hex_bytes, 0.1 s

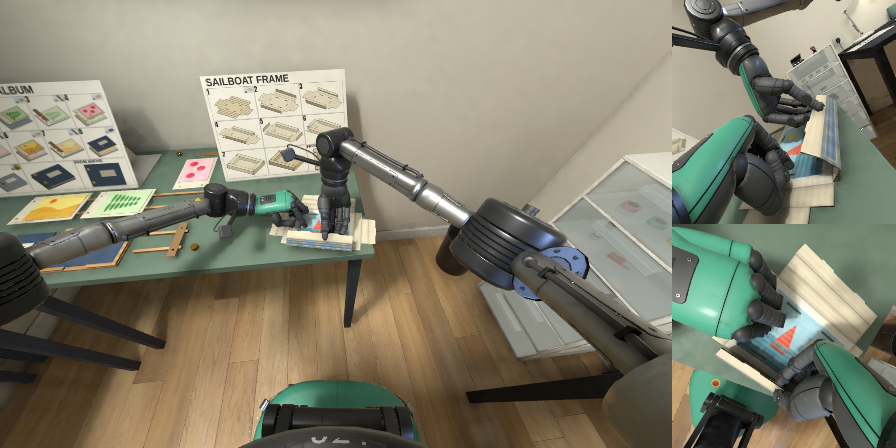R -28 450 334, -9 64 -77, 6 77 64, 0, tips 15 40 123, 21 52 125, 4 53 124, -12 52 121, -28 52 109. L -92 480 394, 53 84 3, -82 53 -23, 0, tips 21 -44 80, 18 -48 125, 6 -44 74, -10 -40 66, -23 -39 59. Base. Head 1 41. Camera 491, 0 77 64, 100 0 0

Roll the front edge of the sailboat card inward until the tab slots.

800800800800800800FFF7F37A481B80C83380D7FF81A80280182780D800800800800800800800800800FFF800800800800800800800800800800800800800800800800800800800800
